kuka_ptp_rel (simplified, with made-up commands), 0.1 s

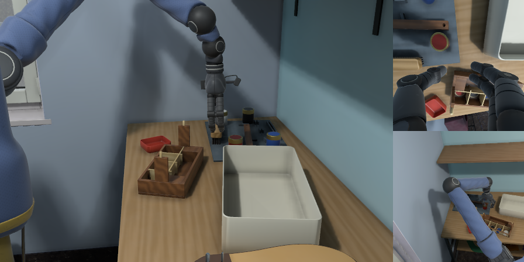R joints -26 133 -121 111 49 26 -48, -153 -875 144, -7 -2 -100, -73 68 4, 52, tips 0 -38 177, 15 36 178, -15 36 178. Torso joints 546. Base. Camera -1210 -4 616, 76 -56 -34, -60 -80 -1

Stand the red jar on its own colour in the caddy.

PTP_REL {A1 1.75, A2 -1.54, A3 0.02, A4 -3.19, A5 0.12, A6 0.75, A7 1.09}
GRIP(70.8)
